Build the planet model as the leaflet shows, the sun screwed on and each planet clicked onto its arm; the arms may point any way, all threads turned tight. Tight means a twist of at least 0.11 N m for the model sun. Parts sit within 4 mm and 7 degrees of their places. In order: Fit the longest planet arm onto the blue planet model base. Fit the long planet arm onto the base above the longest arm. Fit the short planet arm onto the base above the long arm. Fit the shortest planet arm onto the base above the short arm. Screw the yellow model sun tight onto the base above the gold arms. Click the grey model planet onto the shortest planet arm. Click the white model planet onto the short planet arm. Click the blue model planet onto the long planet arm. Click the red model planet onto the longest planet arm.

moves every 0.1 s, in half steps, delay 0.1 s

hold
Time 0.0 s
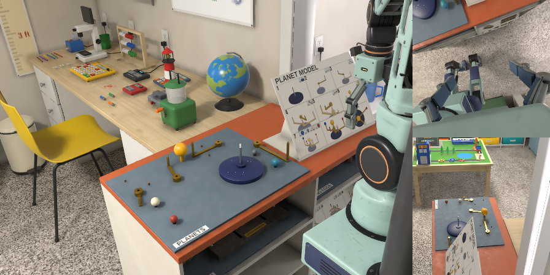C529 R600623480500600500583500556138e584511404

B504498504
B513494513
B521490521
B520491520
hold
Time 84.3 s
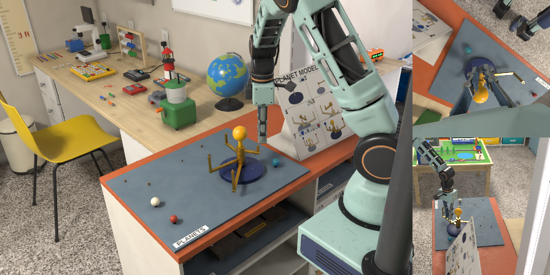C529 R532646510500600500496500400015e539526438

R485510501501502502500
R493508499502500504500
R500510500502500504500
R501512502502500504500
R500512500500500504500
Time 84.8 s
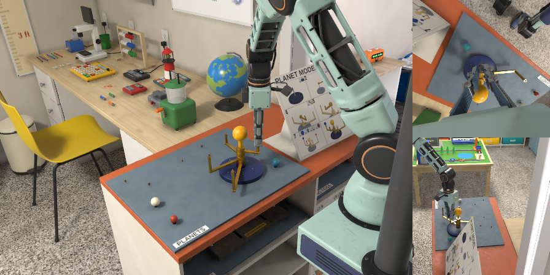C529 R530649510498600501495501400015e537527439

R502508499
R502504499501500502500
hold
hold
R500506500501500502500
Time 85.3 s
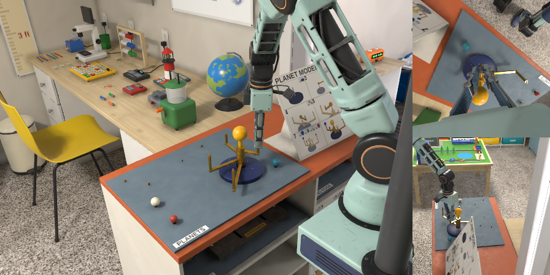C529 R530651510496600502495502400015e538527440

R502510499502500504500
R502514499503500505500
R502516499500500504500
R502518499499500503500
R501518497
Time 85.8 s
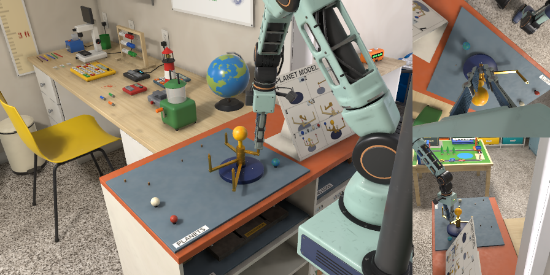C529 R530651510492600504495503400015e540526440

R499518498500500500500
hold
hold
R497506499495500494500
R496498500495500489500
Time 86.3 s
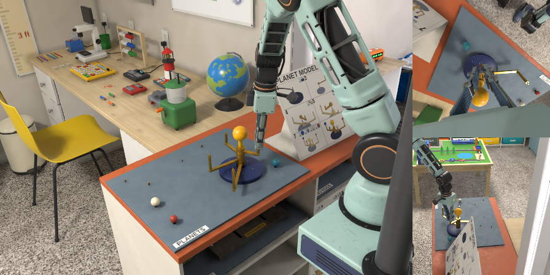C529 R531652510492600504495504400015e540526440

R497496499497500490500
R497496499497500495518
R500496500
R500498500
hold
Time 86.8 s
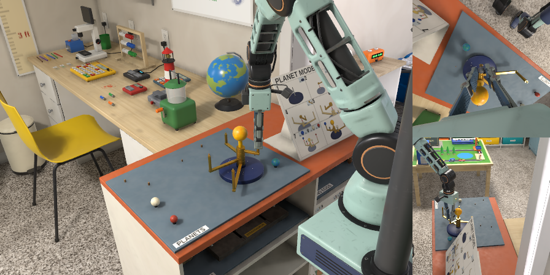C529 R530650510498600501495501400028e537527440

hold
hold
R500482500500498500500
R499458498500494500500
R491432496500484500500
R480418492499474498509
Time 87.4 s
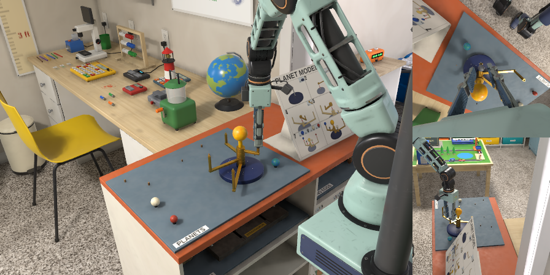C529 R530646510498600501497501400034e539525438

R454428480499468498500
R431452469499466498500
R417486463499468498500
R410512462500468500500
R409530460500466500500
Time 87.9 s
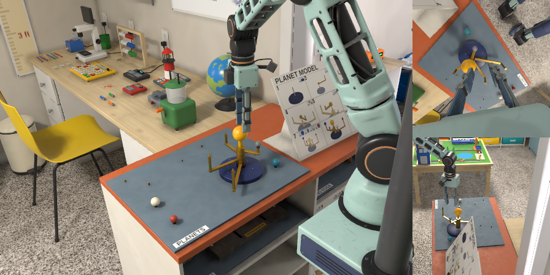C529 R516631504499600500525501403043e542521430

R412536463500466500500
R414540462500468500500
R414540462501468502500
R416540461499468503500
R417538463498468501500
